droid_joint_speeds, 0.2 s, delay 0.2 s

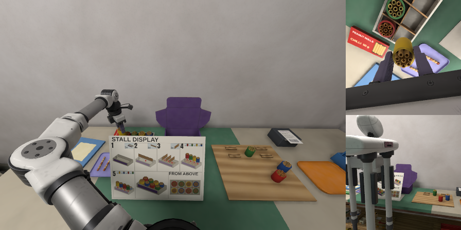R joints -65 103 98 70 75 87 -140, 778 317 998, -1 0 -100, -69 -72 0, 38. Torso joints 673. Base. Camera 258 0 1481, 81 0 -58, 0 -100 0

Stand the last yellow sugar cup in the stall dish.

[0.01, -0.14, 0.11, 0.01, 0.10, -0.15, -0.02, 0.69, 0.000, 0.000, 0.000, 0.00]
